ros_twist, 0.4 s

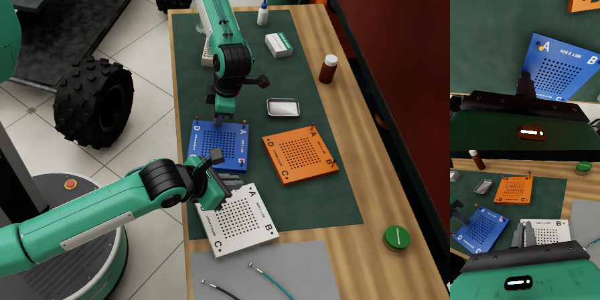R 651 256 956, 28 75 -60, 94 -35 1, 5. L 477 417 890, -10 -9 -99, 63 -77 0, 0. Camera 926 -186 1756, -35 50 -80, 79 62 4

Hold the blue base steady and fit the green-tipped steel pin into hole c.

right_twist: {linear: {x: -0.231, y: 0.029, z: -0.003}, angular: {x: 0.00, y: 0.00, z: 0.00}}
right_gripper: {position: 0.000}
left_twist: {linear: {x: 0.000, y: 0.000, z: 0.000}, angular: {x: 0.00, y: 0.00, z: 0.00}}
left_gripper: {position: 0.000}
